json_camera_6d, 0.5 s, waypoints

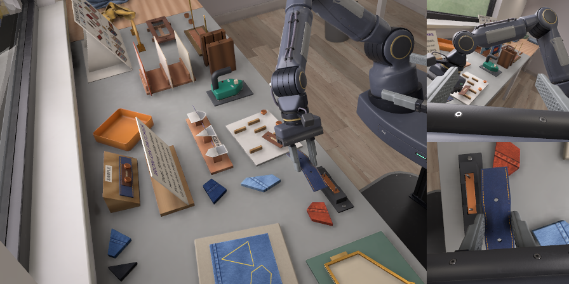R 242 58 1028, 25 92 30, -94 31 -15, 36. L 408 -141 842, -68 -36 64, 65 -70 29, 110. Camera 826, -13 -74 -66
{"right": {"position": [0.242, 0.058, 1.028], "rotation": [0.232, 0.239, -0.943, -0.939, 0.309, -0.153], "gripper": 0.036}, "left": {"position": [0.408, -0.141, 0.842], "rotation": [-0.346, -0.612, -0.711, 0.647, -0.704, 0.292], "gripper": 0.110}}

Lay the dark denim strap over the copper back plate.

{"right": {"position": [0.248, 0.068, 1.028], "rotation": [0.227, 0.234, -0.945, -0.941, 0.303, -0.151], "gripper": 0.036}, "left": {"position": [0.407, -0.141, 0.843], "rotation": [-0.345, -0.613, -0.711, 0.648, -0.704, 0.292], "gripper": 0.110}}
